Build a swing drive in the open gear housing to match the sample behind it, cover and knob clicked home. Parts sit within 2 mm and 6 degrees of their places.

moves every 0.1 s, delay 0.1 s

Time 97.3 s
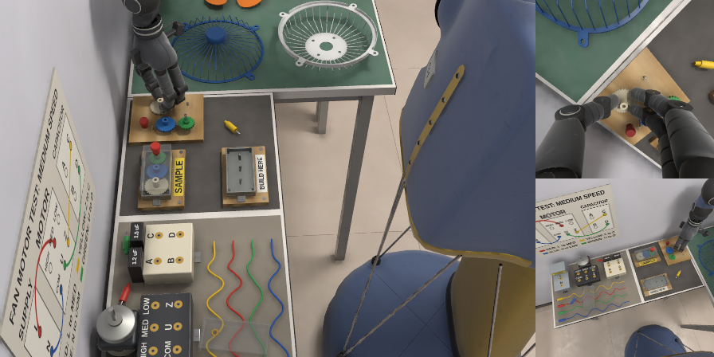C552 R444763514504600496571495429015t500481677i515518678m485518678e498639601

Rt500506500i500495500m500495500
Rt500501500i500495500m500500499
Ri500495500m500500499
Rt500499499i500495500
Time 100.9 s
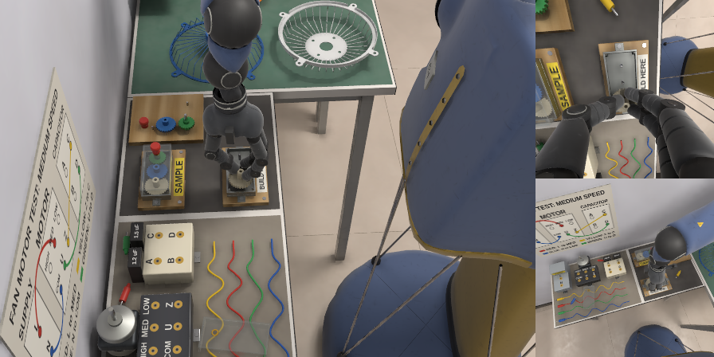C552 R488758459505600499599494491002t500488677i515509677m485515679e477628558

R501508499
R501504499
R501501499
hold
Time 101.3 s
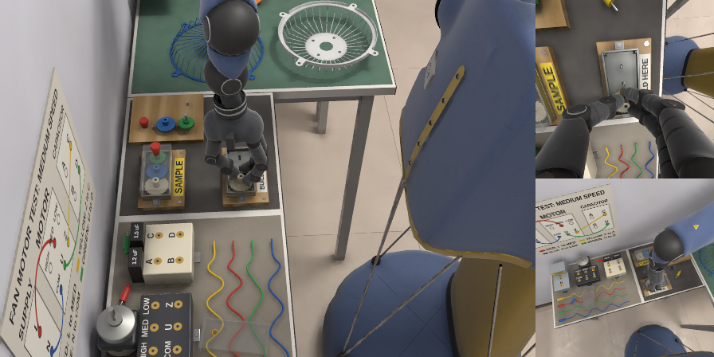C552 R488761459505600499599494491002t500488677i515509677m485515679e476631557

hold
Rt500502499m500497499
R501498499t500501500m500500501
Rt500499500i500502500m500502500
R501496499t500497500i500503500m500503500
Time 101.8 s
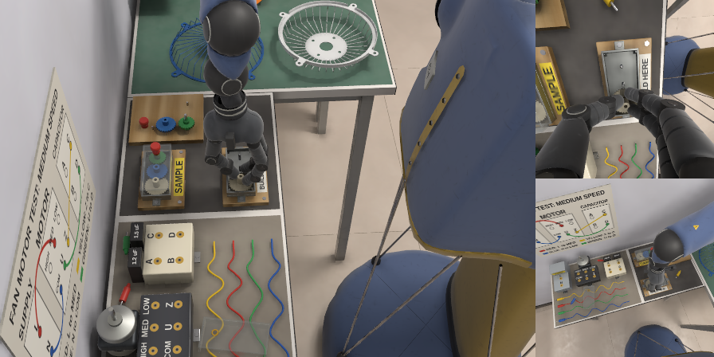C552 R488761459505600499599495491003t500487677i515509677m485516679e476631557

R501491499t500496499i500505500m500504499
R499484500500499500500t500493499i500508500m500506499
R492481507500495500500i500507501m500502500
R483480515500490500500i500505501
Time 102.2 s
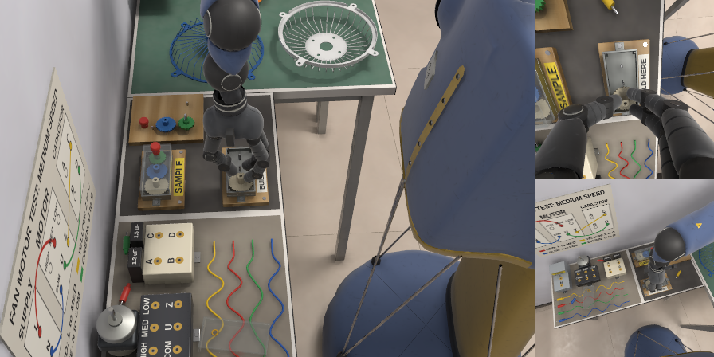C552 R488758459505600499599495492012t500482676i515514677m485520678e477629558

R474484524501483500500m500498500e515489524
R467488529501477500500e516489524
R465492530500473500500i500501500e515492523
R466494530500470501500e513494520
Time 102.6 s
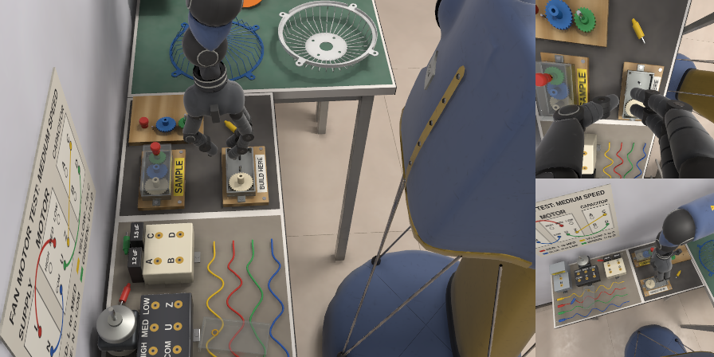C552 R477751469506600501599494515018t500479676i515518678m485520678e483624567

R467496530500469501500e511496516
R467497529501469501500e509497514
R466497529501470501500e508497511
R466498530500471501500e509497512
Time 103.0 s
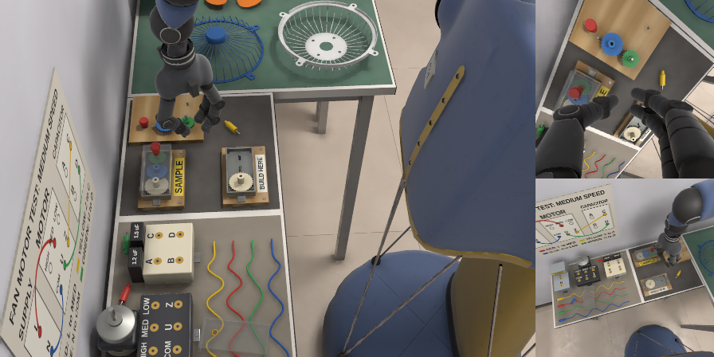C552 R462750482505600502582495557018t500479676i515519678m485520678e489621575

R468500528500476501500
R472501525500482501500
R479502518501489501500
R487503511501494501500
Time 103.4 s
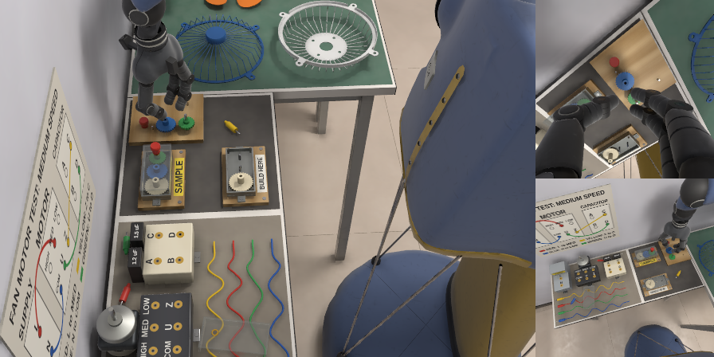C552 R448750495504600503557495582018t500479676i515519678m485520678e492621580

R494503505
hold
hold
hold
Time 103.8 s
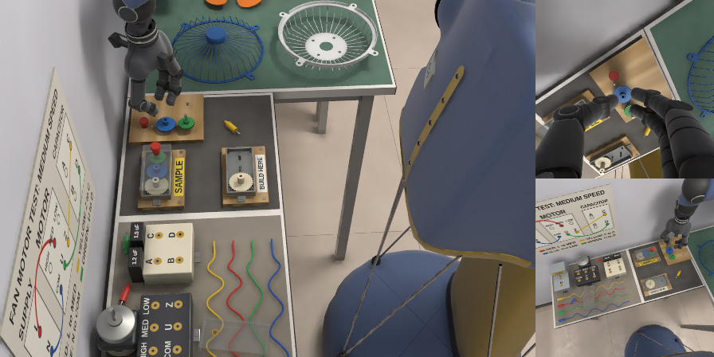C552 R444751499503600504553495585018t500479676i515519678m485520678e492621581

R502504498
R502510498
R501517498
R501520498e492512498
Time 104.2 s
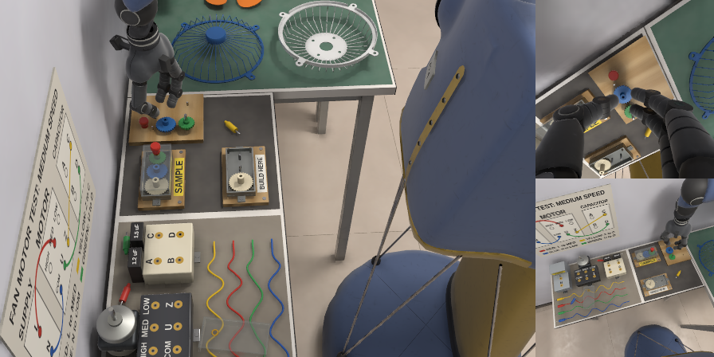C552 R445754498502600505553495585018t500479676i515519678m485520678e490624580

R502518498
R502511499
R502506499
hold
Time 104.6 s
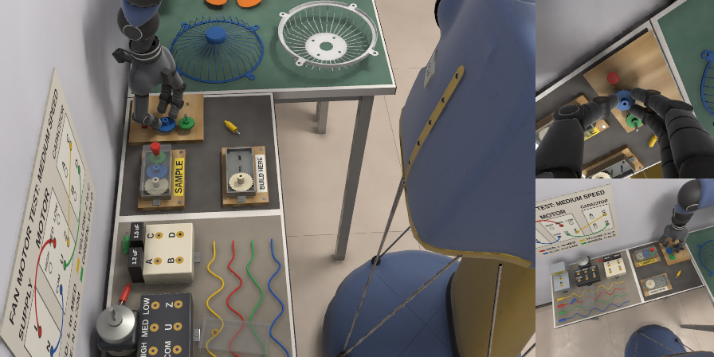C552 R445761498503600505553495585018t500479676i515519678m485520678e488627579

hold
hold
Rt500504500i500495500m500494499
hold
Rt500504500i500495500m500495500
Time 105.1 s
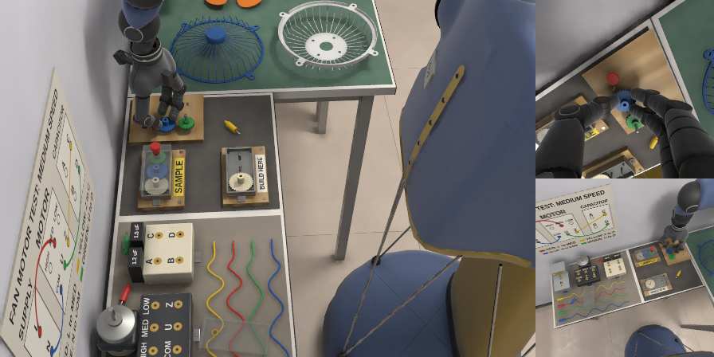C552 R445762498503600504553495585014t500481676i515517678m485517678e488627580

Rt500504500i500495500m500496500
Rt500504500i500495500m500496500
Rt500501500i500495500m500499500
Rt500499500i500495500
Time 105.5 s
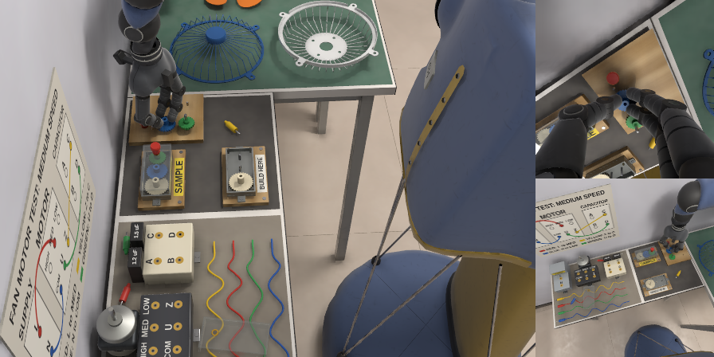C552 R445762498502600504553495585005t500484677i515510678m485513678e488627580

Rt500503499i500499499m500497499
Rt500504499i500499499m500496499
Rt500505499
R501495500m500496499
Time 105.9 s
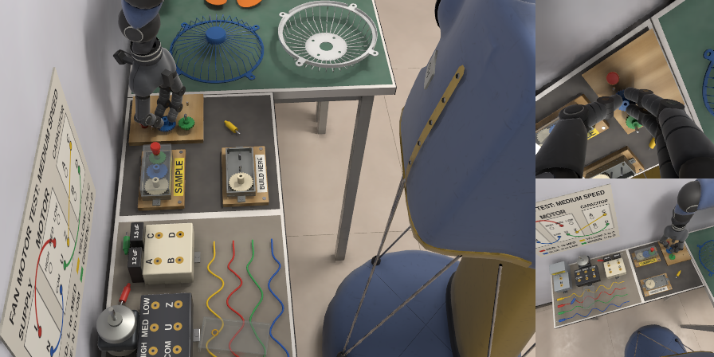C552 R445762498503600504553495585003t500485676i515508677m485513678e488627580

R501488500m500495498
R504479497500502500500i500499500m500494498
R510472492500506500500
R519471485500513500500e507487499
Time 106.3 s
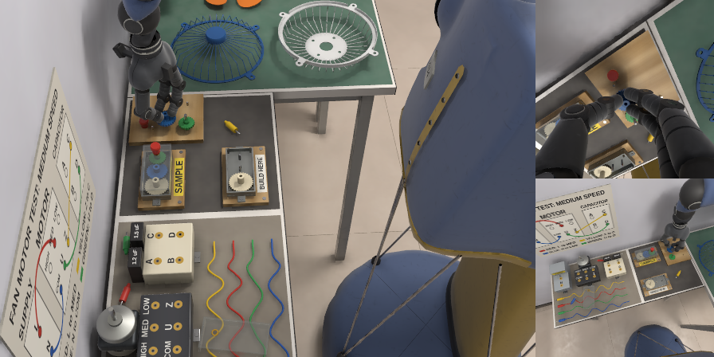C552 R446756497503600504555495584002t500486677i515508677m485513679e490625580

R530477478500522500500e504490496
R537485473501529499500
R538491473501533499500
R538495473500534499500
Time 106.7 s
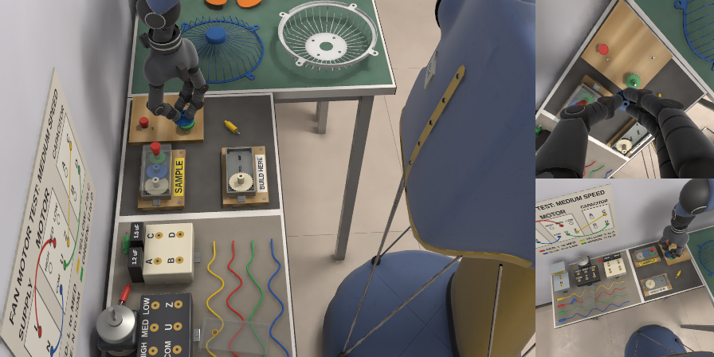C552 R459748488504600503580495560002t500486677i515507677m485513679e492620579

R538497474500535500500e494505495
R538500473500535500500e493504492
R539502472500534499500e490507490
R538506473499529499500e489509489
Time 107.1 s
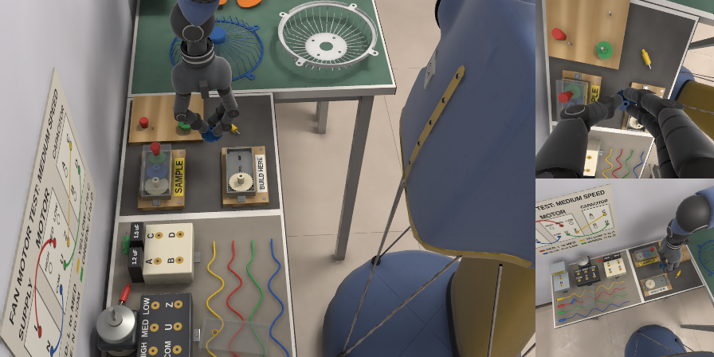C552 R475747477504600501599496512002t500486677i515507677m485513679e489621575

R534509475499523499500
R527513481500517499500
R516515489500509499500
R507512496499504499500
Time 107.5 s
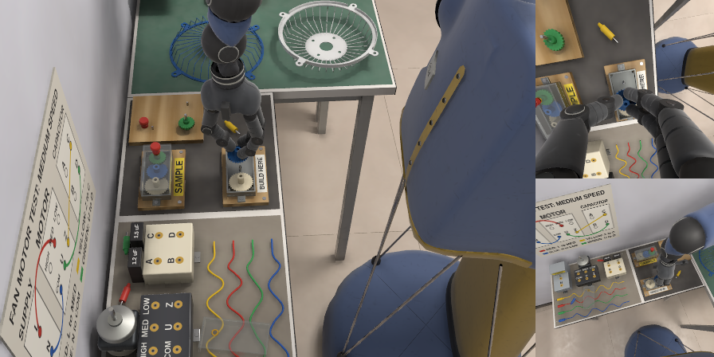C552 R487752468505600500598495481002t500486677i515507677m485513679e484624568

R502506499499501500500
R501500499500500500500
hold
hold
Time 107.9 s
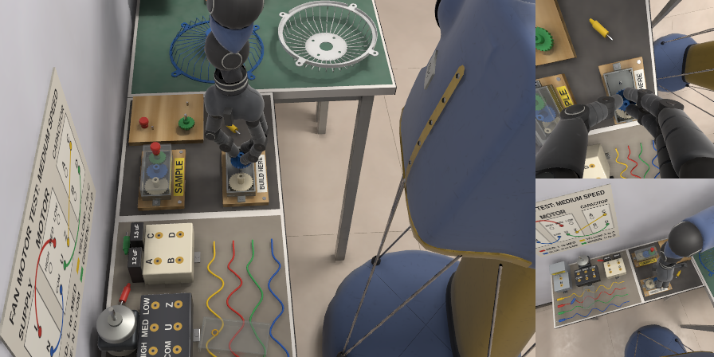C552 R488755467505600499598495479002t500486677i515507677m485513679e482627567

R499500498
R498501498
R498502498
R500502498
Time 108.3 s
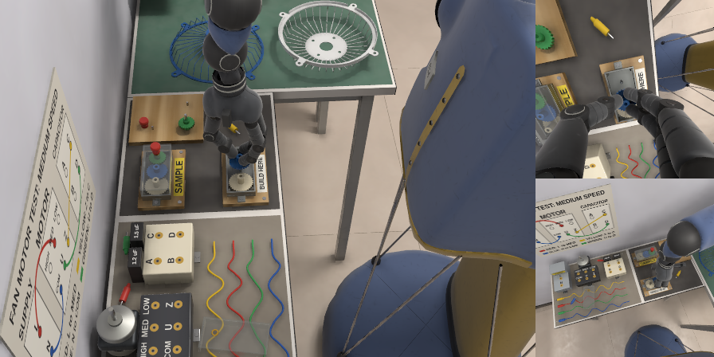C552 R487755467505600499598495480002t500486677i515507677m485513679e481627567

R501503499
R501504499
R501507499
R501510499
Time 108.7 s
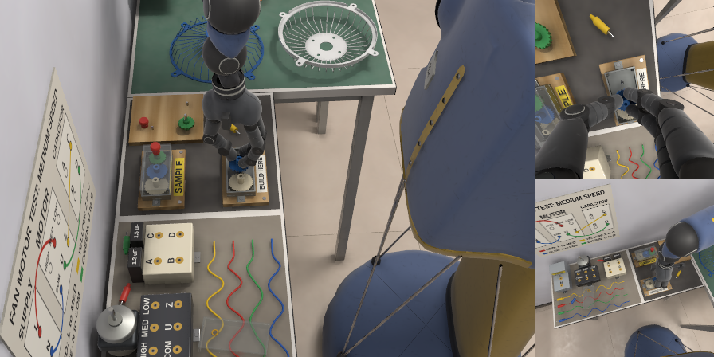C552 R487757467505600499598495480002t500486677i515507677m485513679e481628567

R501508499
R501504499
R501501499
hold
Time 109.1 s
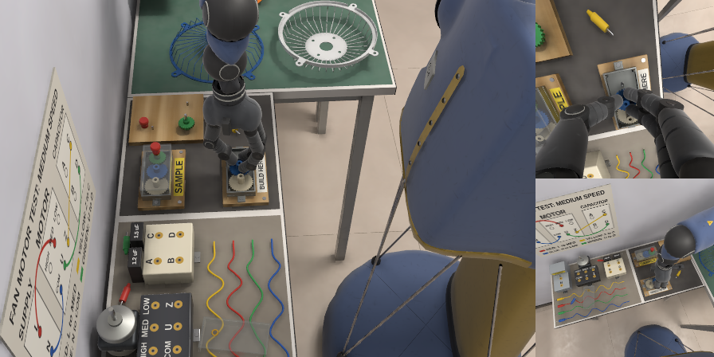C552 R487760467505600499598495480002t500486677i515507677m485513679e479631566

Rm500495498
hold
Rt500502499m500496499
R501498499t500501500m500499500
Rt500499500i500501500m500501500
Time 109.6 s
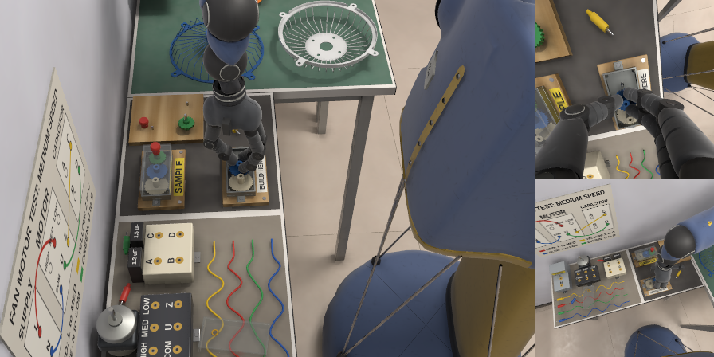C552 R487761467505600499598495480002t500486677i515507677m485513679e479631566

R501497499t500498500i500503500m500502500
R501496499t500496500i500504500m500503500
R501492499t500496500i500505500m500504500e504493502
R500487500500499501500t500489500i500515501m500511500
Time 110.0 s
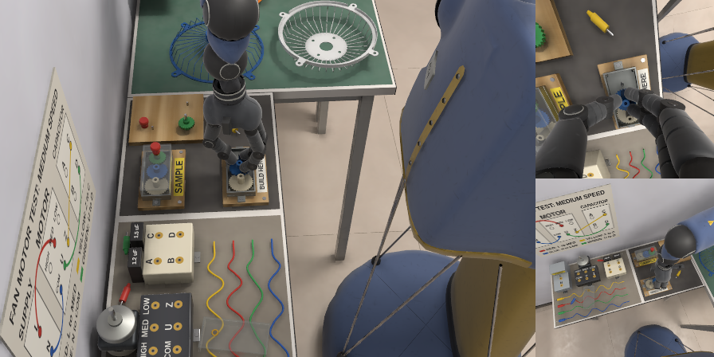C552 R487760467505600499598495480007t500483677i515509677m485516679e479631566

R494483505500496501500t500486500i500519501m500514499
R486483513500492500500
R478487521500485500500i500509500
R473492526500479501500
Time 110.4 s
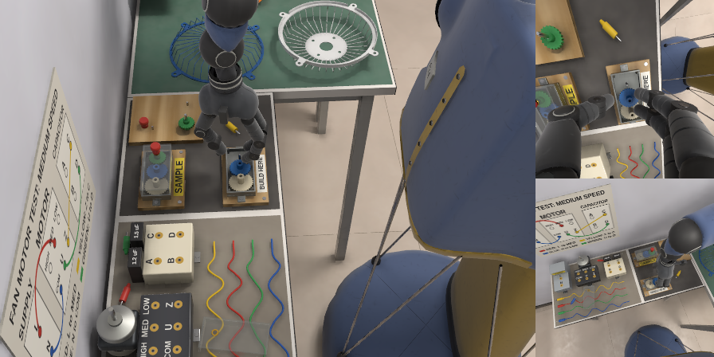C552 R484754470504600499599496486036t500470677i515527678m485528678e483626570

R470495528500474501500e514496521
R470496528501472501500
R471497527501472501500
R472499527500474501500
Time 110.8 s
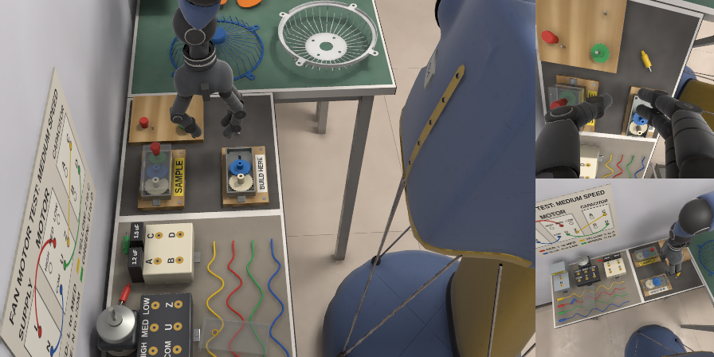C552 R472751482504600500598496522041t500468677i515531678m485531678e489624579

R473500526500478501500
R477500523500483502500e509500512
R483502516500490502500
R490504509501495501500
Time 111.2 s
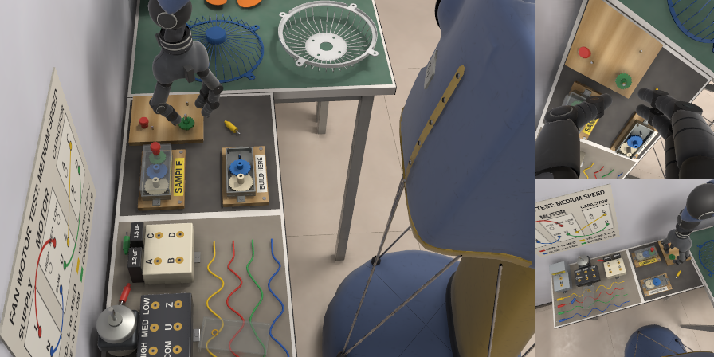C552 R460752493503600501585497552041t500468677i515531678m485531678e493624586

R496503504
R499500500
hold
hold
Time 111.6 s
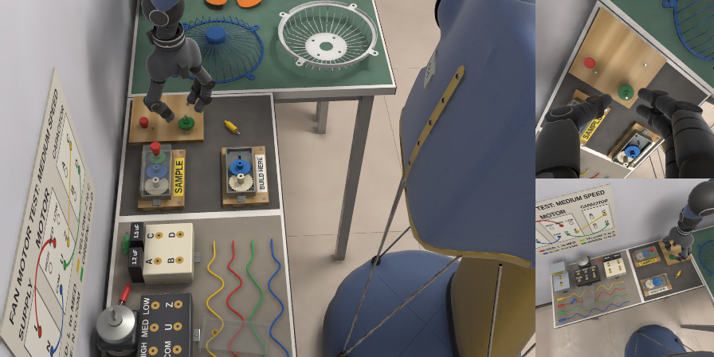C552 R457753496502600502583497556041t500468677i515531678m485531678e494625586

R502504499
R502511499
R502517499
R501520499
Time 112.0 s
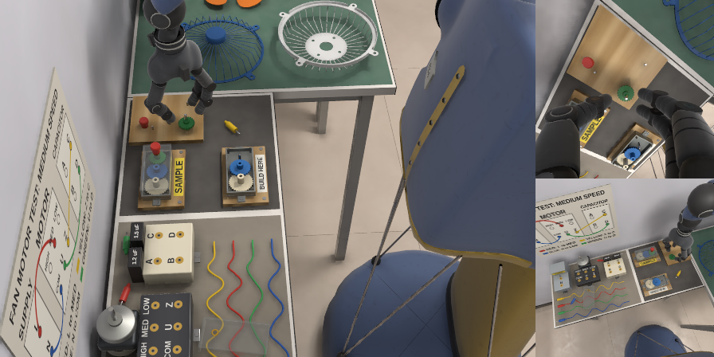C552 R457756496502600502583497556041t500468677i515531678m485531678e493627586

R502518499
R501512499
R501506499
hold
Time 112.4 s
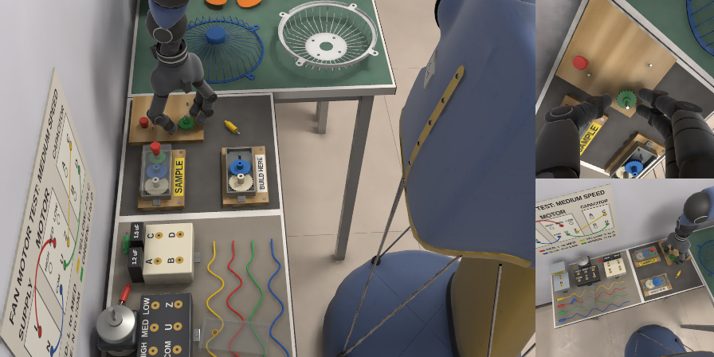C552 R457763496502600502583497556041t500468677i515531678m485531678e490632586

hold
hold
Rt500506500i500495500m500495500
hold
Rt500506500i500495500m500495500
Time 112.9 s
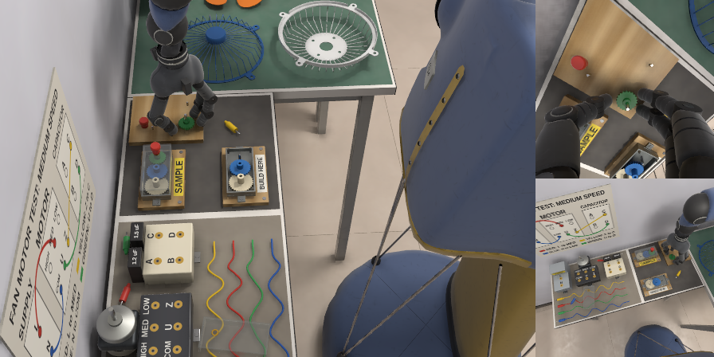C552 R457764496502600502583497556038t500469677i515530678m485530678e490632586

Rt500506500i500495500m500495500
Rt500506500i500495500m500495500
Rt500502500i500495500m500495500
Rt500503499i500498500m500499500
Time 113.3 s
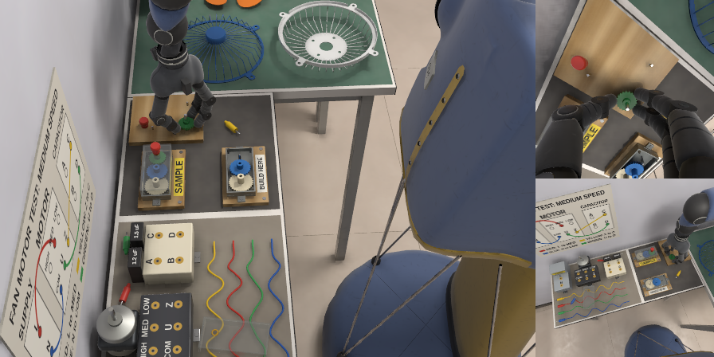C552 R457764496502600502583497556026t500476677i515524678m485524678e490632586

Rt500505498i500497499m500498499
R501496499e502497502
R501489499t500506498i500496498m500496498e504494502
R506483495m500496499e505491501
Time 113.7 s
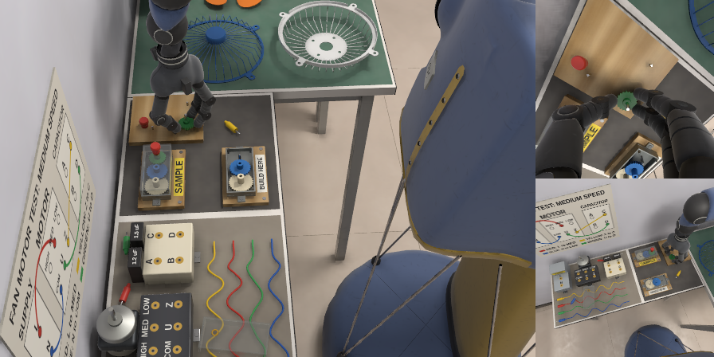C552 R457763496502600502583497556025t500477677i515524679m485524678e490631586

R514480489e504490499
R523482481e501489494
R532486473e496490487
R540491468e492493482
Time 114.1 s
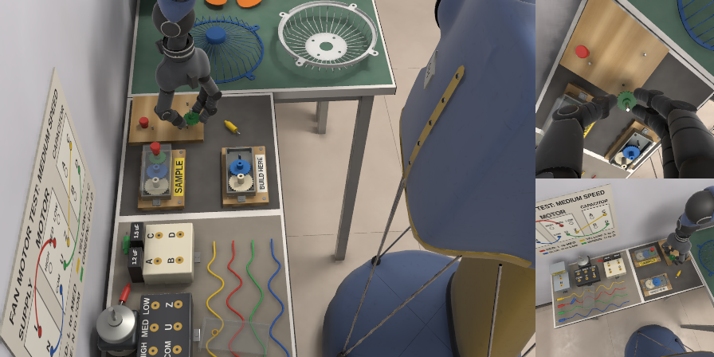C552 R464756491502600502583498556024t500477677i515524678m485523678e491625582

R542494466e489496479
R539497468e489497478
R534499472e489498479
R526503479e490501484
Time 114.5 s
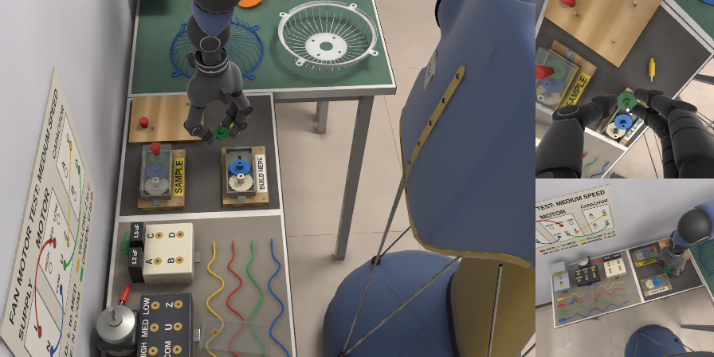C552 R479754478501600502583498556024t500477677i515524678m485523678e487623574

R516506487e492505491
R508507494499500499500e496507498
Re499505503
hold
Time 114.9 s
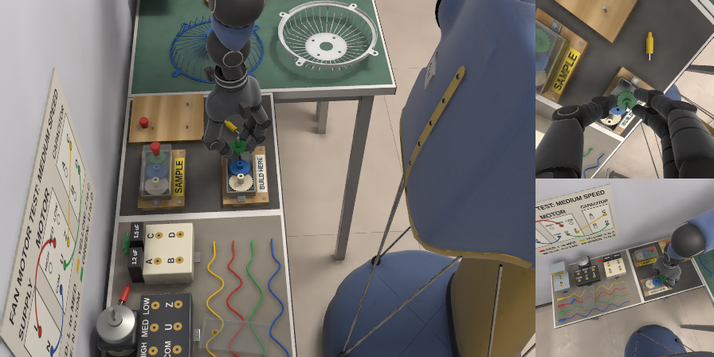C552 R486756472502600502583497556024t500477677i515524678m485523678e484623568

hold
R501499498
hold
hold
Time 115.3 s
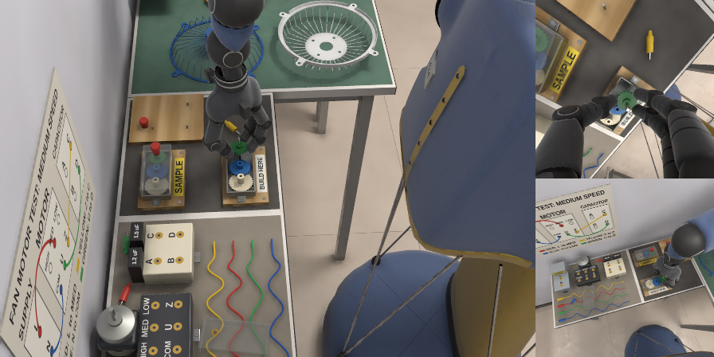C552 R487757472502600501583497556024t500477677i515524678m485523678e484623568

R501501500
R501503500
R501504499
R501504498
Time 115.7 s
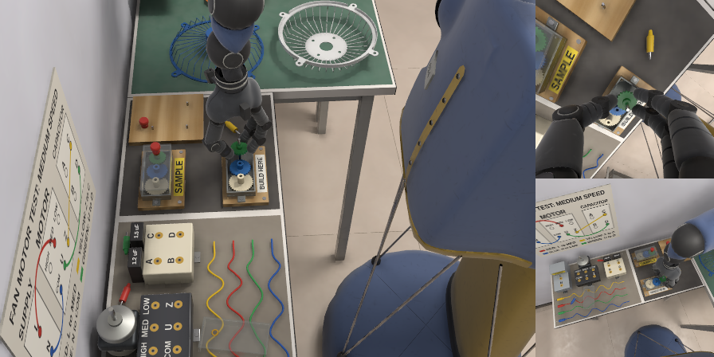C552 R487758472502600501583497556024t500477677i515524678m485523678e483624568

R501505499
R501505499
R501504499
R501503499
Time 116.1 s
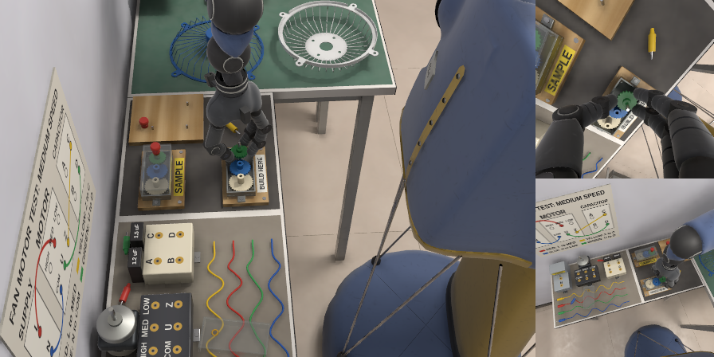C552 R487760472502600501583497556024t500477677i515524678m485523678e482626567

hold
R501500499
hold
hold
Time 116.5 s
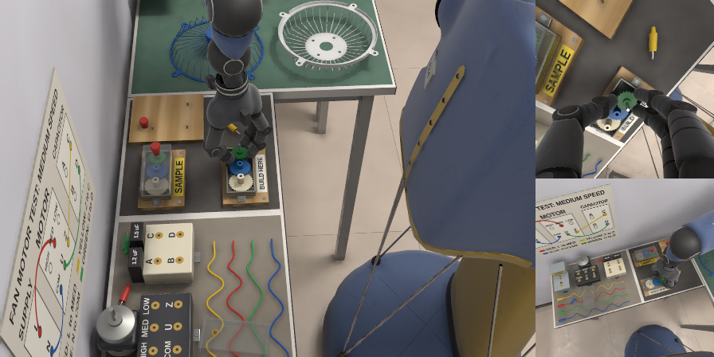C552 R487761472502600501583498556024t500477677i515524678m485523678e482627567

R501499499t500503499i500498499m500498499
R501497499t500501500i500499500m500499500
R501491499t500498500i500501500m500502500
R501485497t500497500i500503500m500503500
R501482486500498500500t500496500i500504500m500504500
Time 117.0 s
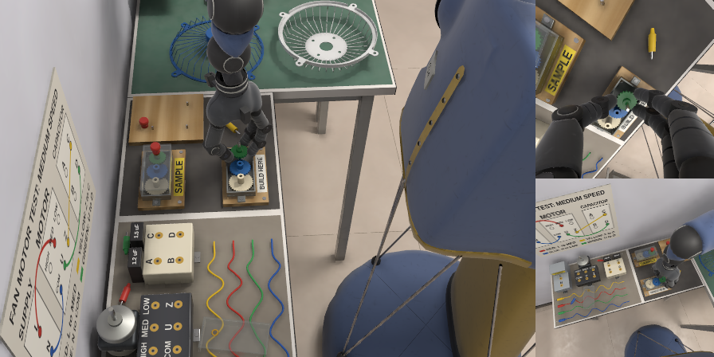C552 R487759472502600501583498556027t500475677i515525678m485525678e482626568

R501483472500496500500t500492500i500508500m500507500e497487476
R500487458500493500500t500485500i500515500m500515500
R500490449500490500500t500482500i500517500m500517500
R501494447500488500500
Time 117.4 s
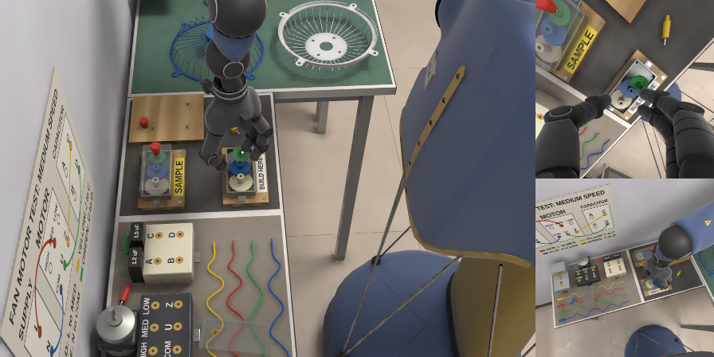C552 R487753459502600501578498563051t500463677i515537678m485536679e481620558

R502495446500487501500e488496448
R502496446500485501500e491495447
R501496446499484500500e494496449
R501497446499483500500
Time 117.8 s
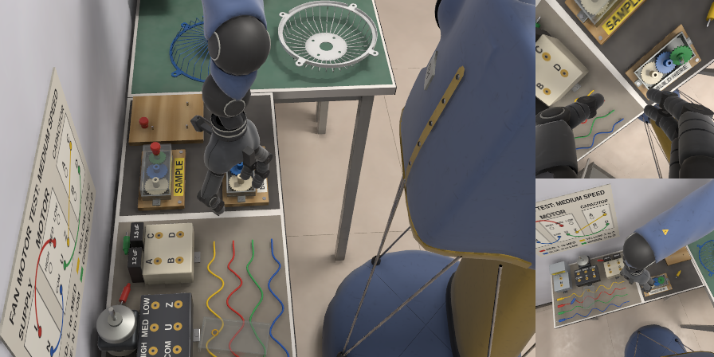C552 R487751436501600503563497577069t500454677i515545678m485545678e476618534

R501498446499483500500
R502499446499483500500
R501499446499484501500e501501451
R501500446499485501500e503500452
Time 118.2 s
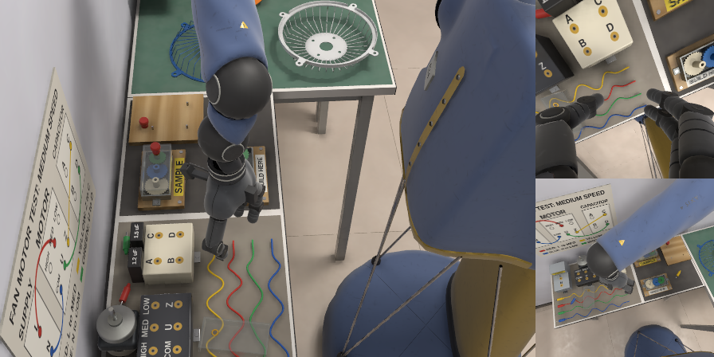C552 R487750413501600503542497591069t500454677i515545678m485545678e474618511

R502500446499485500500e505501452
R501501447499486500500
R501502448499488501500
R501503452499491501500
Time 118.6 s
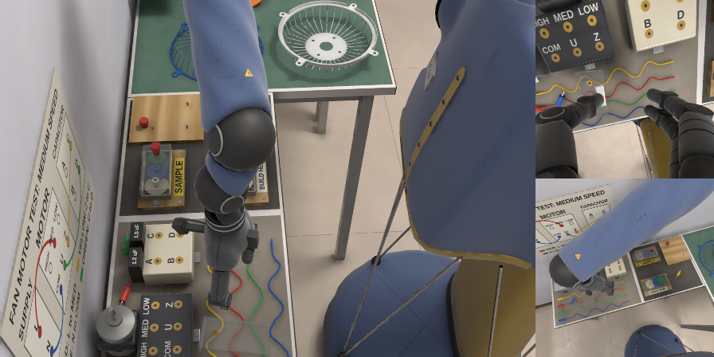C552 R487751390501600503521497598069t500454677i515545678m485545678e477618488

R501504459499493501500
R501506471499496500500
R501508482499498500500
R501505492
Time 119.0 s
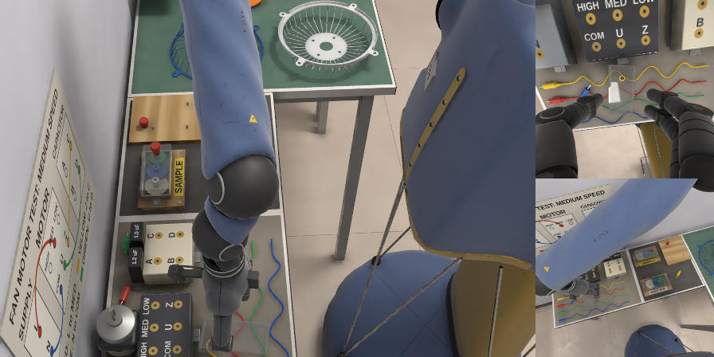C552 R487754374501600503512497599069t500454677i515545678m485545678e480621472

hold
hold
hold
hold
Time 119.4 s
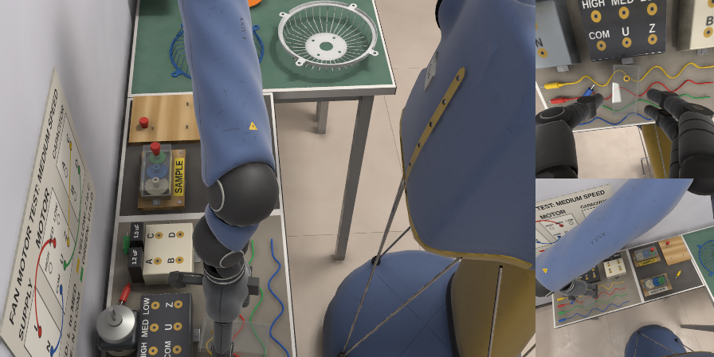C552 R487755373500600502512498599069t500454677i515545678m485545678e480622470

hold
R501499501
hold
R500499501
hold
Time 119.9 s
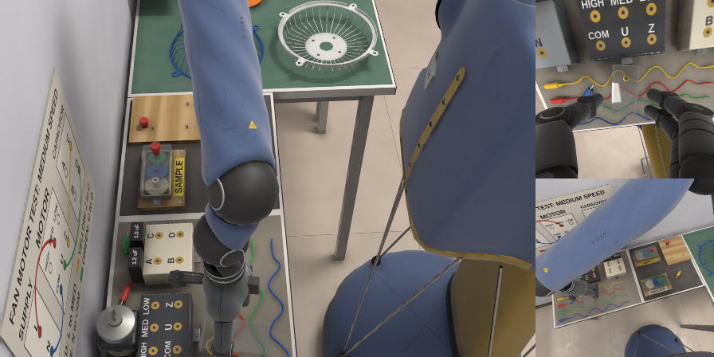C552 R487755373500600502512498599069t500454677i515545678m485545678e479622471

hold
hold
R503506500500499501500
R505513500
R504521500500499500500e496512495
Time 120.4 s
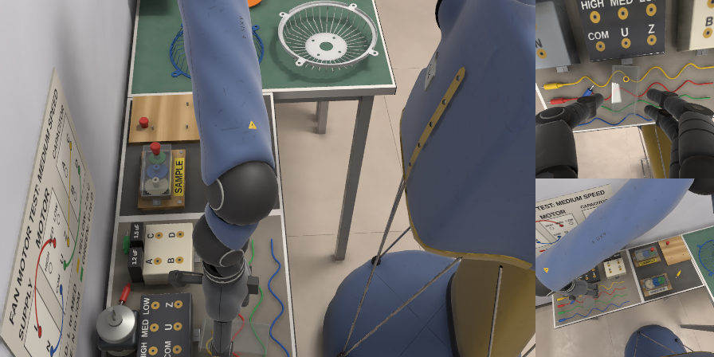C552 R487756373500600502512498599069t500454677i515545678m485545678e479622470

R502525501e495515495
R502522501
R502516500
R501508500
